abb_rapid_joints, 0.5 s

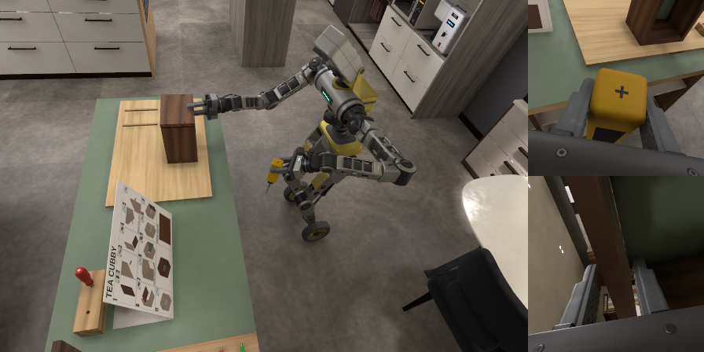R joints 55 0 -31 69 -26 -39 -44, 740 -73 1113, 100 3 1, 1 0 -100, 32. L joints 23 96 -16 114 -62 34 -23, 482 323 1112, 72 -51 -47, -58 -82 0, 42. Torso joints 403. Base. Camera 869 1038 2019, -28 -57 -77, -94 32 11
T_ROB_R: MoveAbsJ [54.6,0.2,-30.7,69.2,-25.7,-39.0,-44.1], vmax, fine, tool0;
T_ROB_R: g_MoveTo 31.8;
T_ROB_L: MoveAbsJ [23.1,95.9,-16.3,113.9,-61.8,34.4,-23.3], vmax, fine, tool0;
T_ROB_L: g_MoveTo 41.8;
Set_torso [402.6];
Set_base [0.0,0.0,0.0];

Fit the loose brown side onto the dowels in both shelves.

T_ROB_R: MoveAbsJ [45.6,5.9,-34.2,92.8,-20.7,-51.6,-52.1], vmax, fine, tool0;
T_ROB_R: g_MoveTo 28.8;
T_ROB_L: MoveAbsJ [23.2,95.9,-16.3,113.9,-61.7,34.4,-23.3], vmax, fine, tool0;
T_ROB_L: g_MoveTo 31.9;
Set_base [0.2,0.0,0.0];
